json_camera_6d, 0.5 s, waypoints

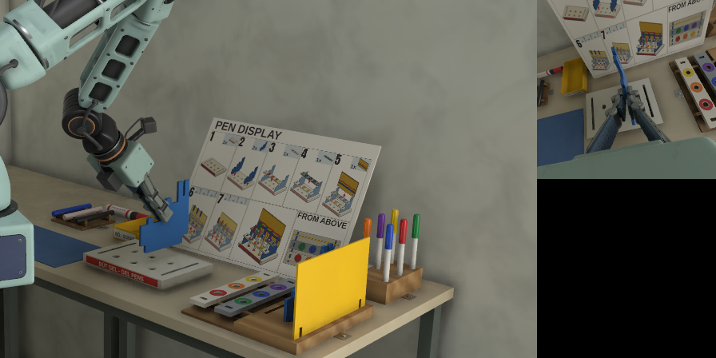R -206 61 1688, 39 61 69, 78 18 -60, 5. Base. Camera 567, 5 -97 -23
{"arm": {"position": [-0.206, 0.061, 1.688], "rotation": [0.490, -0.769, 0.410, 0.781, 0.178, -0.599], "gripper": 0.005}, "base": [0.000, 0.000, 0.000]}

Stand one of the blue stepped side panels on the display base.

{"arm": {"position": [-0.291, 0.052, 1.756], "rotation": [0.490, -0.770, 0.409, 0.782, 0.180, -0.597], "gripper": 0.000}, "base": [0.000, 0.000, 0.000]}
